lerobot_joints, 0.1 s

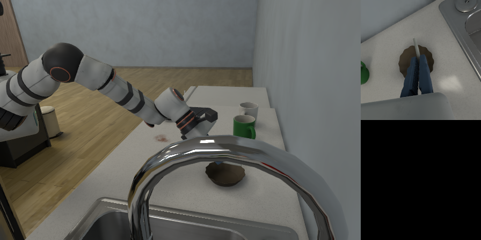R joints -44 140 91 73 -38 -72, 552 -489 86, 40 -56 -73, -82 -58 0, 7. Torso joints 737. Camera 186 -935 455, 45 80 -40, 86 -50 -4
{"j1.pos": -44.0, "j2.pos": 140.5, "j3.pos": 91.0, "j4.pos": 73.1, "j5.pos": -37.9, "j6.pos": -71.7, "grip.pos": 7, "t1.pos": 736.8}

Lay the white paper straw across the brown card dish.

{"j1.pos": -47.9, "j2.pos": 140.9, "j3.pos": 85.5, "j4.pos": 74.0, "j5.pos": -29.8, "j6.pos": -78.5, "grip.pos": 7, "t1.pos": 736.8}
